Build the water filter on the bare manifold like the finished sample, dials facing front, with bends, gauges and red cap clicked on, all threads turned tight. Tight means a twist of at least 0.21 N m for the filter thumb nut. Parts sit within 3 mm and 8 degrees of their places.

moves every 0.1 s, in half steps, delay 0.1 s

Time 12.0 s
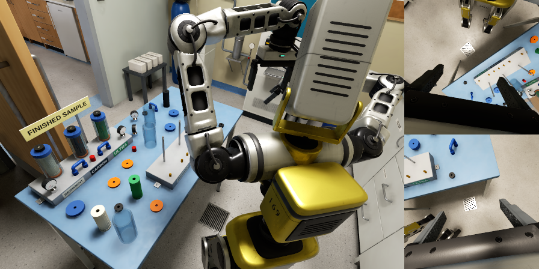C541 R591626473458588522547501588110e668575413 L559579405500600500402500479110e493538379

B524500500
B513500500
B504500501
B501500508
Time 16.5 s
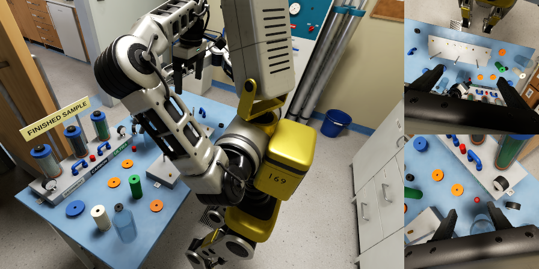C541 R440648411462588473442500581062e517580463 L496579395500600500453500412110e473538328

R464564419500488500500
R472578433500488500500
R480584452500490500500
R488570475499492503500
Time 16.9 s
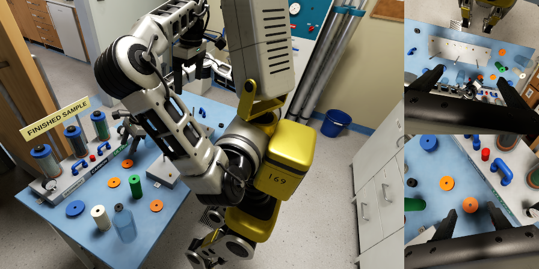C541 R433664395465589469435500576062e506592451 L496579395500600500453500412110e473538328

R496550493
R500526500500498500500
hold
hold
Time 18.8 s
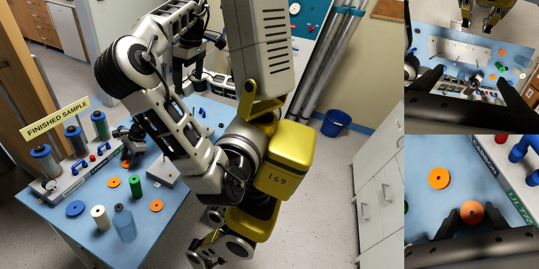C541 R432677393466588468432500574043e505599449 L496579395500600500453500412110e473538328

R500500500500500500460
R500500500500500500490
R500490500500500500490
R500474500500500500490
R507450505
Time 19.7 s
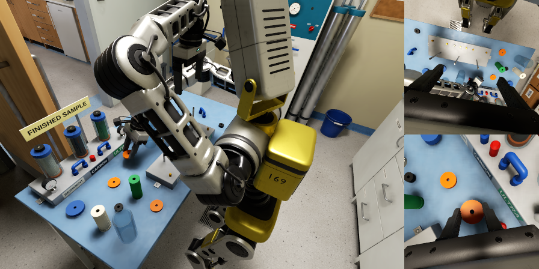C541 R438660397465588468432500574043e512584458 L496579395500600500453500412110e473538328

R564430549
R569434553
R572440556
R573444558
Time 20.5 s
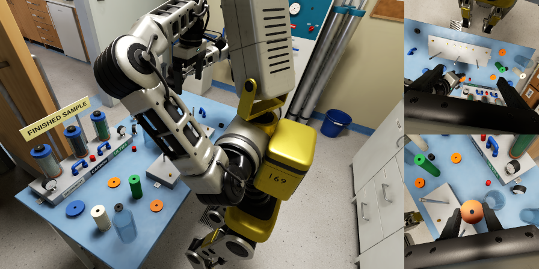C541 R469633421465588468432500574043e549572481 L496579395500600500453500412110e473538328

R581464563e608512529
R582470564e608524522
R583476566e609534515
R578490562e601542508
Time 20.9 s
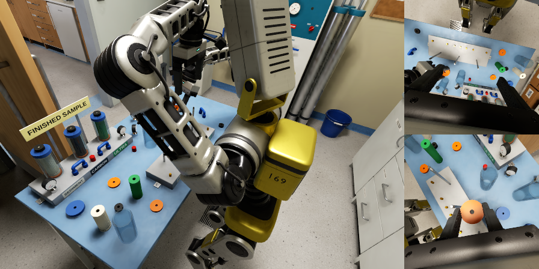C541 R487625435465588468432500574043e573577485 L496579395500600500453500412110e473538328

R569508553e588544502
R548522537
R525530520
R507526508
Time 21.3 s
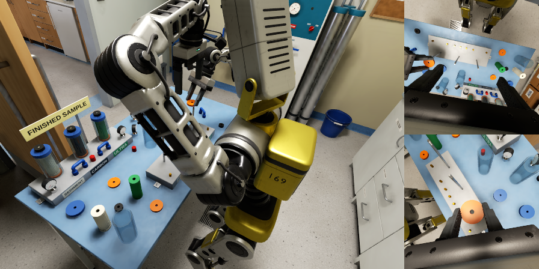C541 R500627444465588468432500574043e587585485 L496579395500600500453500412110e473538328

R501514502
R500504500
hold
hold
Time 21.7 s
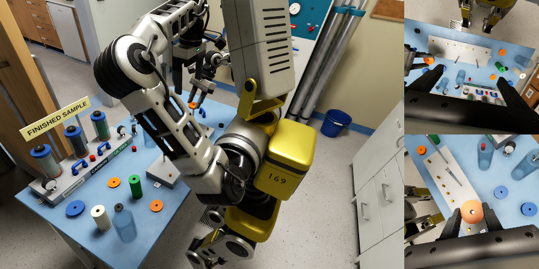C541 R500630445466588468432500574043e587586485 L496579395500600500453500412110e473538328

hold
R502500503
R502504503
R501506502
R500508500
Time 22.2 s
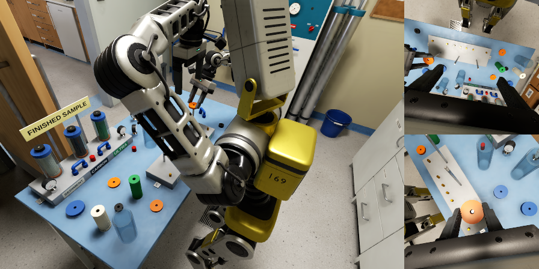C541 R500631445466588468432500574043e588586485 L496579395500600500453500412110e473538328

R500508500
R500508500
R500508500
R500508500
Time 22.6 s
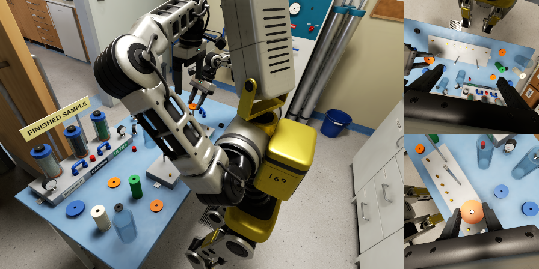C541 R500633445466588468432500574043e588587485 L496579395500600500453500412110e473538328

hold
hold
hold
R500514500
R500532500
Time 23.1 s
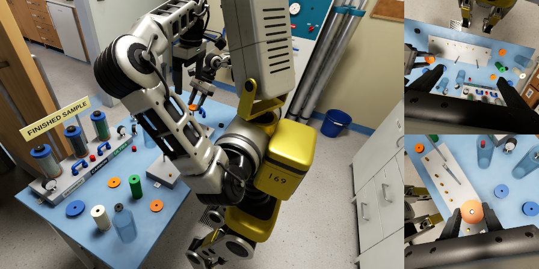C541 R500633445466588468432500574043e588587485 L496579395500600500453500412110e473538328

R500552500
R500562500
R500568500
R500568500
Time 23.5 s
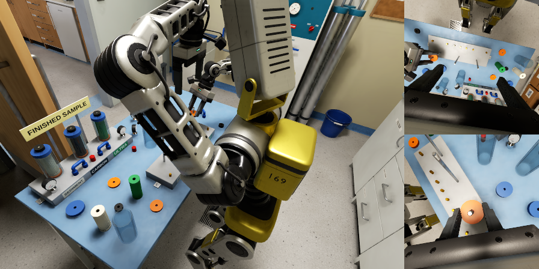C541 R500645445466588468432500573043e587590486 L496579395500600500453500412110e473538328

R500568500
R500566500
R500562500
R500554500
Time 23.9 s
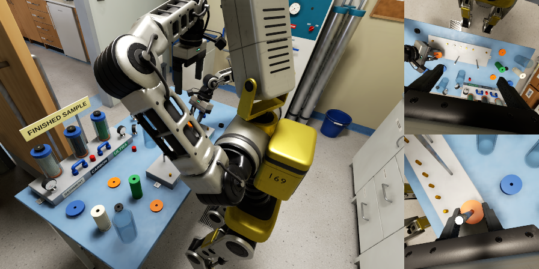C541 R500660445466588468432500573043e584593486 L496579395500600500453500412110e473538328

R500536500
R500518500
R500506500
R500502500
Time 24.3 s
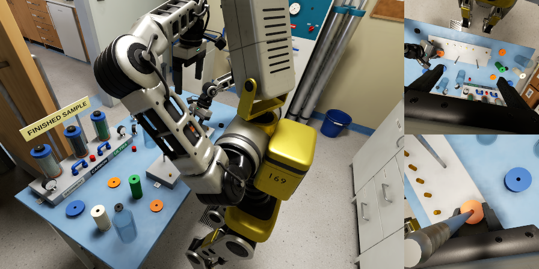C541 R500667445466588468432500574043e583594487 L496579395500600500453500412110e473538328

hold
hold
R500500500500500500514
hold
hold
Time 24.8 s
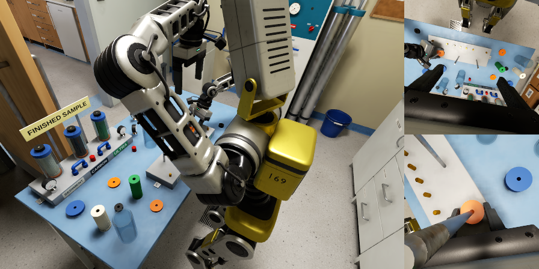C541 R500667445466588468432500574057e582594487 L496579395500600500453500412110e473538328

hold
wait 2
R500484500 L488508495499490498500
R500462500500500500506 L473520488497478495462
R500434500500498500500 L451534477497464490500
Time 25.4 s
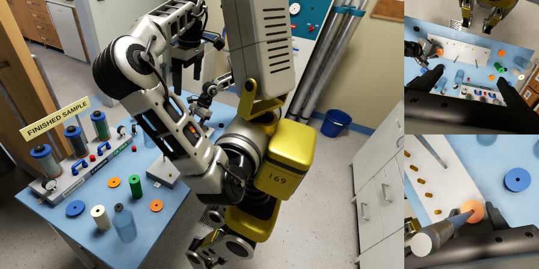C541 R500663445466588468432500574063e584593486 L493581394502600499460500408104e471539327

R500412500 L435548470497450486500
R499400498500496500500 L424554467497442483500e464530447
R499400494 L422554466497442483500e469532444
R494410476500496500500 L422554468500440484500e469536444
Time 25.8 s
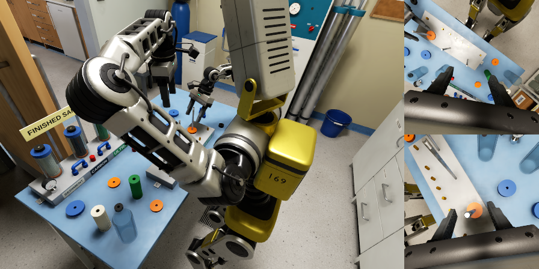C541 R500642445466588468431500572063e587590486 L477592387514599500500500400072e463545316

R486424455 L422556470503440485500e471538443
R480440431500496500500 L419556470505440484500e476538440
R476454412e427448497 L419554470506440485500
R473468403500496500500e416444494 L420554471508440486500
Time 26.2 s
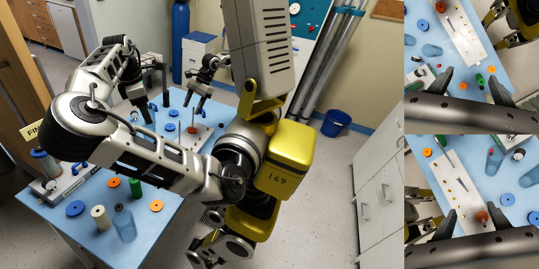C541 R496628431467588467429499570063e576581486 L460605381524596512545500411072e457554303

R471478399e407444485 L418554472509440488500
R471486399498498501500e404450476 L415554471510440490500
R473492398498496501500e404452467 L415554471512442489500
R473496398 L416552473513442490500
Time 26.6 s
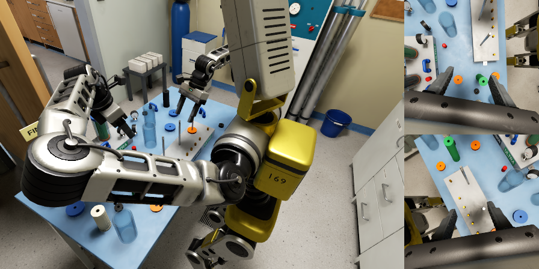C541 R490625408468588466427500568063e555569481 L441617375523592531580499440072e455564291

R470500397498496501500 L422548475513446495500
R470506397 L441536480510458497500
R471510399500496500500e407468428 L461524487508474498500
R472514401e414474420 L481512495504488500500
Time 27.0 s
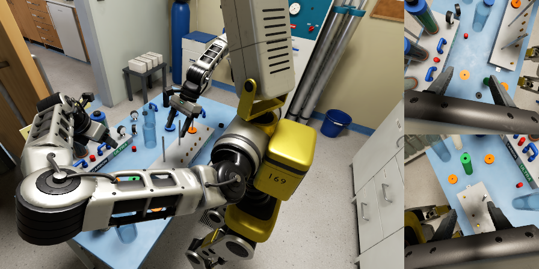C541 R483626386469588465425500567063e533561467 L428625371515588544595500469072e455570284

R472518401498498501500e420486418
R472524401498496501500e425494414
R473530403e432502410 L501498502500500500500
R474540407500496500500e439512410
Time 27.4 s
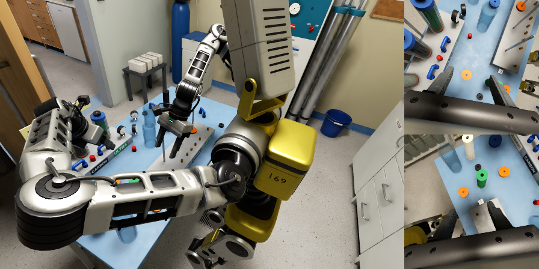C541 R477631364470588464424500565063e516559448 L427626371514588545595500470072e455570284

R474548412
R476560424498498501500
R482574439498496501500
R489588467
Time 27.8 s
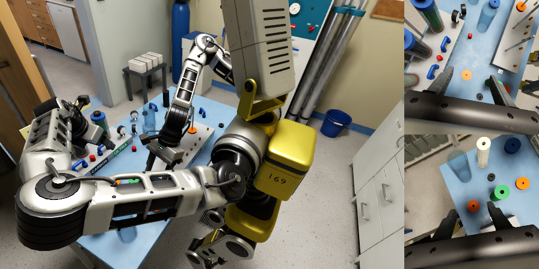C541 R472645346471588463422501563063e504566431 L427625371514588545595500470072e455570284

R494598490501498502500
R498600501501496502500
R499596503e478580498
R499574503e484582513
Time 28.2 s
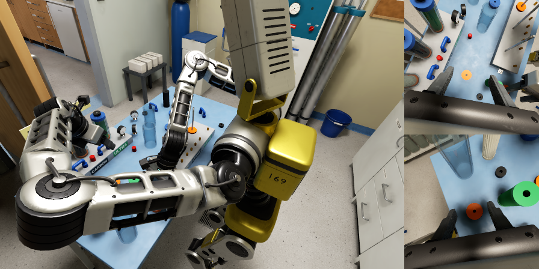C541 R472666345471588463421500561063e499580426 L427625371514588545595500470072e455570284

R499548503500500500500e492566514
R500522500e498534513
R500506500
R498500501500500500500
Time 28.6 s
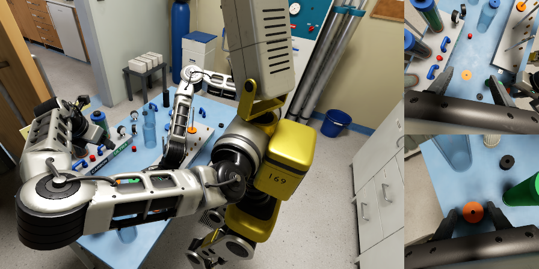C541 R472673345471588463421500561063e498589428 L427626371514588545595500470072e455570284

hold
R500500500
R502510499
R502520499500500500494
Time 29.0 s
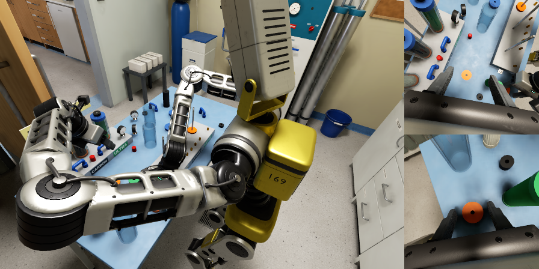C541 R472673345472588463421500561063e498590428 L427625371514588545595500470072e455570284

R500522500
R501518502e499526503
R501510502
hold
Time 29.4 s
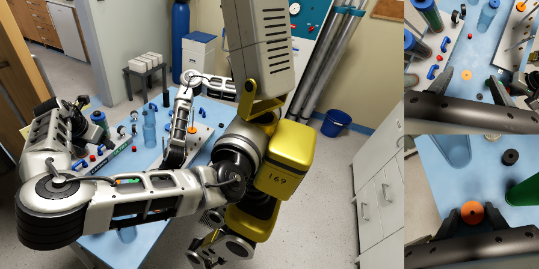C541 R472677345472588463421500561057e498594428 L427625371514588545595500470072e455570284

hold
hold
R500500500500500500460
R500500500500500500460
R500500500500500500460
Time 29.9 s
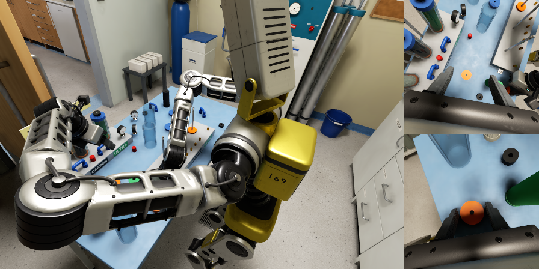C541 R472677345471588463421500561043e498594429 L427625371514588545595500470072e455570284

R500500500500500500490
R500498500500500500490
R500486500500500500490
R500468500
R500442500
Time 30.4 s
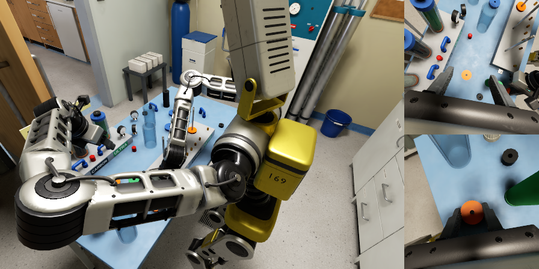C541 R472675345471588463421500561043e498592429 L427625371514588545595500470072e455570284

R500418504
R501408518
R500408532e523436542
R500414546
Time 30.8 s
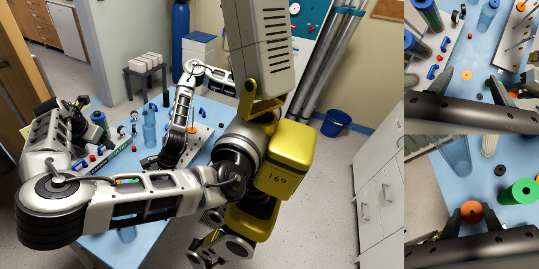C541 R472657348471588463421500561043e501580435 L427625371514588545595500470072e455570284

R500420557
R500426566
R500432573
R501440580
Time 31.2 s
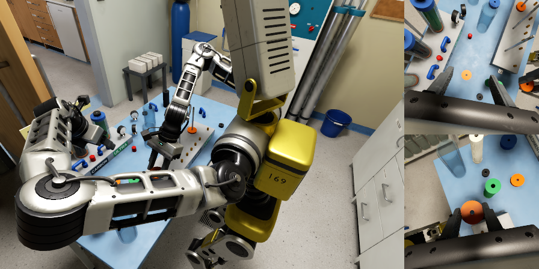C541 R472640361471588463421500561043e511571450 L427625371514588545595500470072e455570284

R501446584
R500454587
R500464587
R500482578e552508553
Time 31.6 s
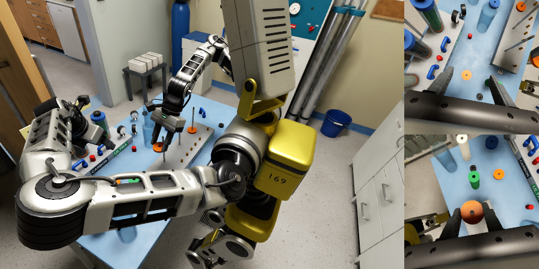C541 R472628380471588462421500561043e524571465 L427625371514588545595500470072e455570284

R501498564e542510538
R501514538e523510521
R499522514
R499514503
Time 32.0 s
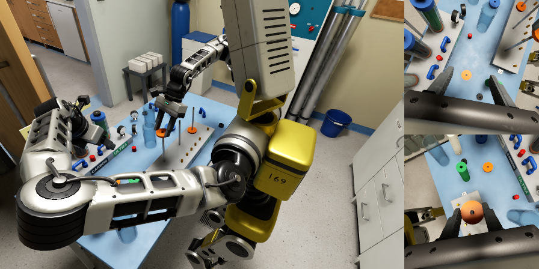C541 R473629392472588463421500561043e530573471 L427625371514588545595500470072e455570284

hold
hold
hold
R499504498
R499508498
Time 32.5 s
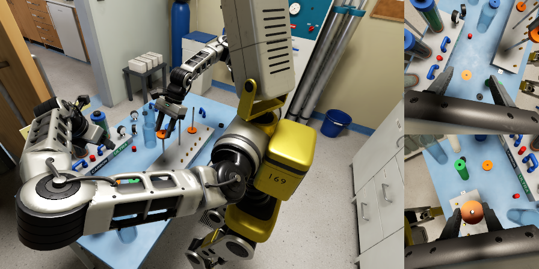C541 R473630392471588463421500561043e529573471 L427625371514588545595500470072e455570284

R500510500
R500510500
R500510500
R500510500
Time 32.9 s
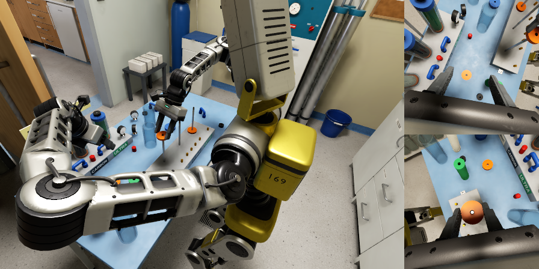C541 R473632392471588463421500561043e529574471 L427625371514588545595500470072e455570284

hold
hold
hold
R500514500
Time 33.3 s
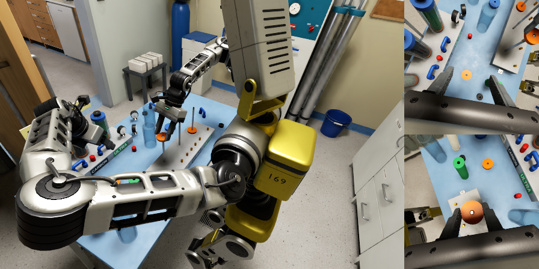C541 R473633392472588463421500561043e529575471 L427625371514588545595500470072e455570284

R500532500
R500552500
R500564500
R500568500
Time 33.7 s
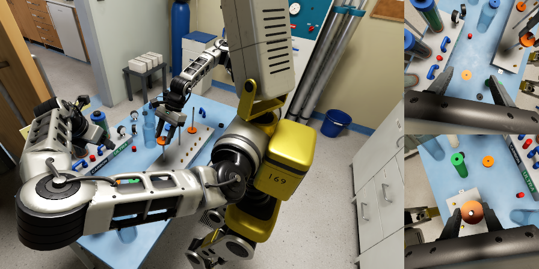C541 R473641391472588463420500561043e527580471 L427625371514588545595500470072e455570284

R500568500
R500568500e486530496
R500568500e485530494
R501562502
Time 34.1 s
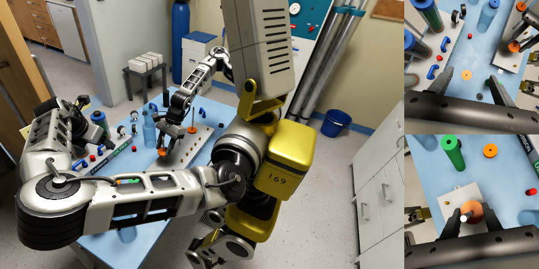C541 R473657391472588463420500561043e524587471 L427625371514588545595500470072e455570284

R501554502
R500538500
R500518500
R500506500
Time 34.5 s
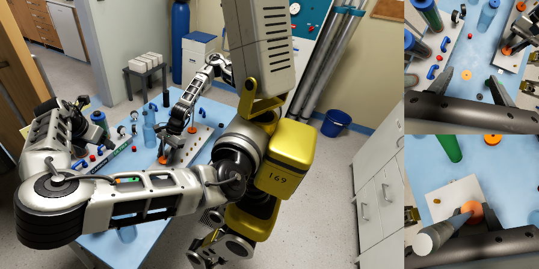C541 R473667391472588463421500561043e523592470 L427626371514588545595500470072e455570284

hold
hold
R500500500500500500515
hold
hold
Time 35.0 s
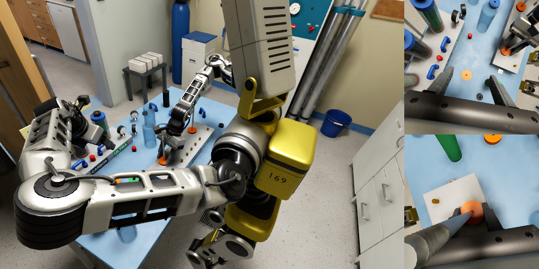C541 R473667392471588463421500561057e523592470 L427625371514588545595500470072e455570284

hold
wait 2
R500484500 L492500490
R500464500500500500505 L481500478
R500434500 L463500459
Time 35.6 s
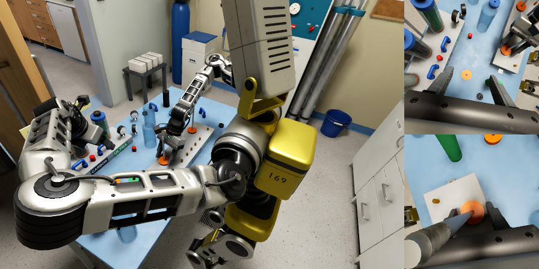C541 R473665392471588463421500561061e523590471 L426625369514588545595500470072e456570283

R497412499e513446502 L448500444
R490404494e510442497 L441500435500502500500e501528486
R479408487e499454487 L440500433
R454426475e477470471 L440500433
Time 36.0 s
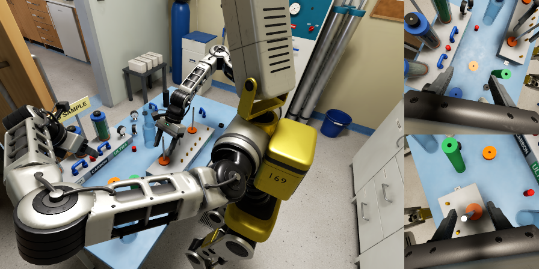C541 R471646391471588463421500561063e525579470 L414625357515588545595500469072e456575280

R430450465e457484455 L444500440
R415476458e446498443 L457502455
R408498453 L474502473
R409518452 L489500488
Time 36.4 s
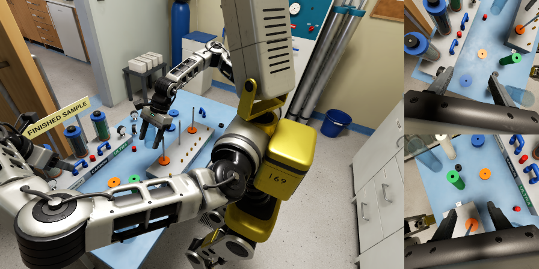C541 R455637383472588463420500561063e513578458 L404625346515588545595500469072e455577280

R411534456
R415548458
R421562461
R433576466
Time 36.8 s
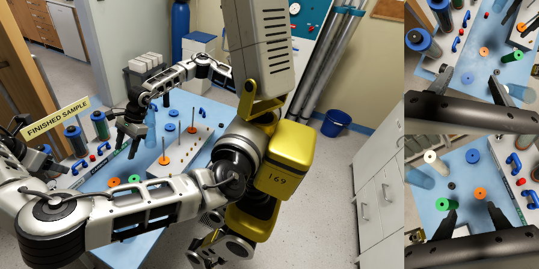C541 R436645373472588462420501560063e502588442 L403625345515588545595500469072e455577280

R446586473
R464594485
R480596493
R492576498
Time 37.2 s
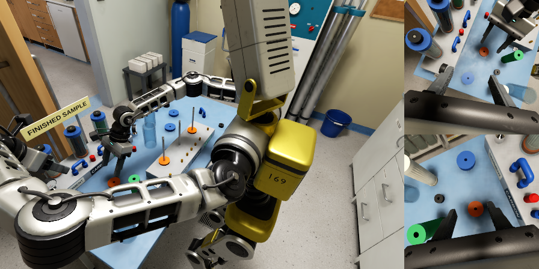C541 R426663368472588462420501561063e498602430 L403625345515588545595500469072e455577280

R498550501
R501524502
hold
hold
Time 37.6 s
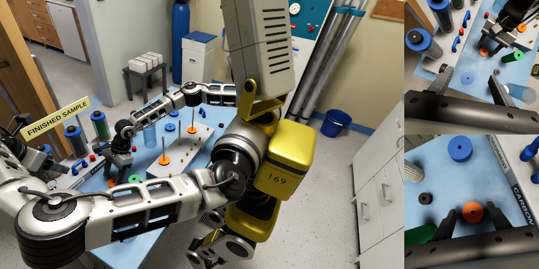C541 R426672368472588462420500561063e498606429 L403625345515588545595500469072e455577280

hold
R500510500
R502520499500500500495
R502524499
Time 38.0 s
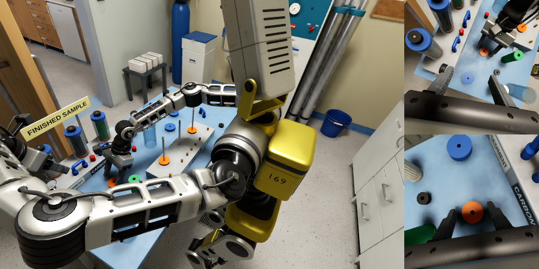C541 R426675368472588463421500561063e499607429 L403625345515588545595500469072e455577280

R500520500
hold
hold
R500500500
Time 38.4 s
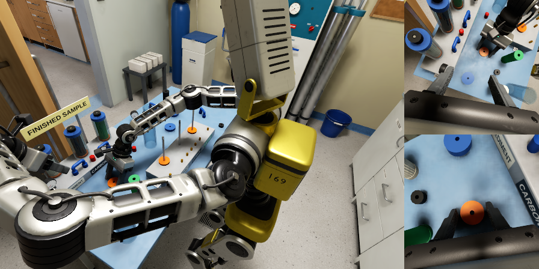C541 R426677368471588463421500561058e499609428 L403625345515588545595500469072e455577280

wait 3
R500500500500500500460
R500500500500500500460
R500500500500500500460
R500500500500500500490
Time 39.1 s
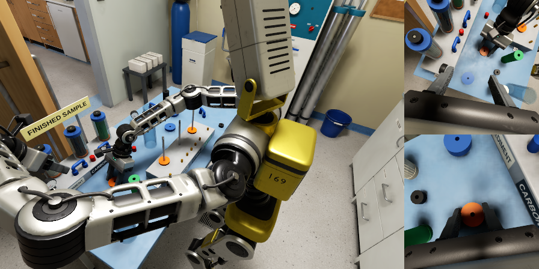C541 R426677368471588463420500561043e499609428 L403625345515588545595500469072e455577280

R500490500500500500490
R500476500500500500490
R501450502
R505422504
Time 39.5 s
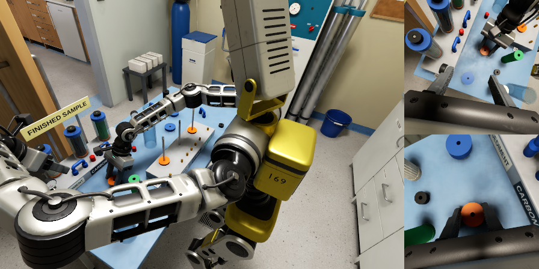C541 R426672368471588463421500561043e498605430 L403625345515588545595500469072e455577280

R517408514
R532408525
R545416539
R554424548e533436571
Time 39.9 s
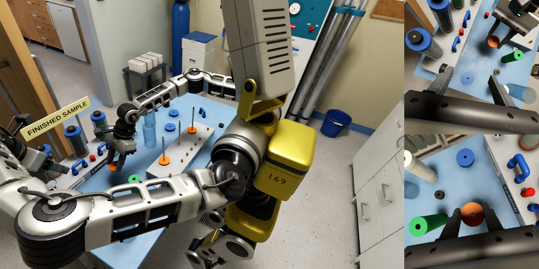C541 R432652373471588463421499561043e502592441 L403625345515588545595500469072e455577280

R560432551e540444572
R567438554e547456572
R569444558e556458572
R571448561e561466569
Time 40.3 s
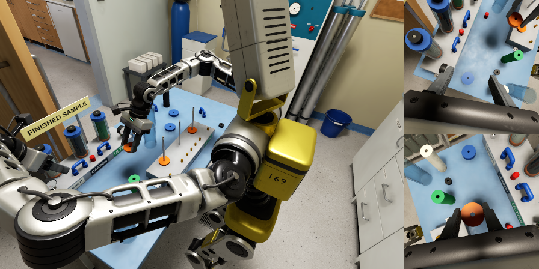C541 R447638385471588463421499561043e513580457 L403625345515588545595500469072e455577280

R573454562e567474568
R573458562
R574462564
R577468565
